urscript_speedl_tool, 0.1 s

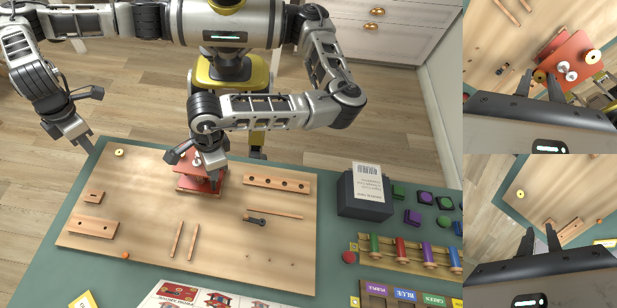R -357 557 381, 0 100 0, 72 0 -69, 24. L -51 591 332, 0 100 0, -38 0 93, 31. Base. Camera 742, 0 84 54, 100 0 0

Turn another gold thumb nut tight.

speedl(in_tool([0.000, 0.000, 0.000, 0.00, 0.00, 0.00]), a=5) # right
rq_move(199) # right
speedl(in_tool([0.000, 0.000, 0.000, 0.00, 0.00, -0.96]), a=5) # left
rq_move(169) # left
set_base([0.000, 0.000, 0.00])
